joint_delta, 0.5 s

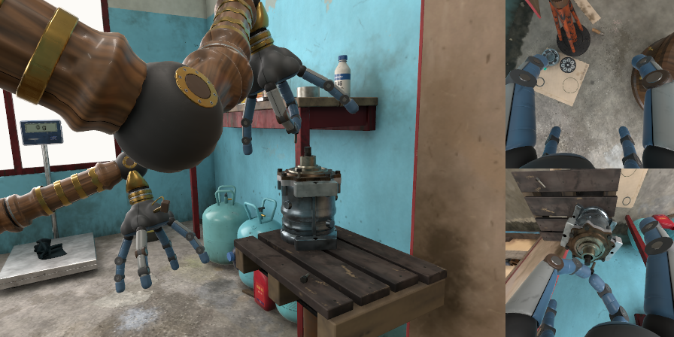R joints -1 57 -41 87 18 -115 -2, 806 41 791, 40 -9 -91, 66 71 22, 3, tips 0 -11 163, 121 0 174, 0 12 163, -122 0 174. L joints -80 -17 81 112 40 -98 73, 539 245 451, 13 -38 -91, -48 -83 28, 195, tips 0 110 179, 110 0 179, 0 -110 179, -110 0 179. Torso joints 67. Camera 393 -535 820, 46 88 -15, 88 -47 -3

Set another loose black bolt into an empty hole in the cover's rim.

R447551434369518548356497t500504497i500500500m500494496r500500500
